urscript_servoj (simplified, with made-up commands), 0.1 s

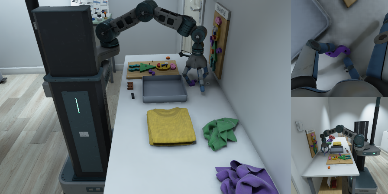R joints 40 69 56 61 0 63 -28, 19 -587 18, 0 0 -100, 16 -99 0, 40, tips 0 -29 157, 124 0 138, 0 29 158, -124 0 138. Torso joints 508. Base. Camera -1126 -370 644, 84 4 -54, 3 -100 -3
servoj([0.7064, 1.2018, 0.9714, 1.0708, -0.0031, 1.1023, -0.4941])
rq_move(192)
set_thumb([0.000, -0.029, 0.157])
set_index([0.124, 0.000, 0.138])
set_middle([0.000, 0.029, 0.158])
set_ring([-0.124, 0.000, 0.138])
set_torso([0.508])
set_base([0.000, 0.000, 0.0000])

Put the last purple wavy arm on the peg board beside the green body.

servoj([0.7052, 1.2031, 0.9706, 1.0715, -0.0029, 1.1022, -0.4943])
rq_move(200)
set_thumb([0.000, -0.024, 0.157])
set_index([0.125, 0.000, 0.138])
set_middle([0.000, 0.024, 0.158])
set_ring([-0.124, 0.000, 0.137])
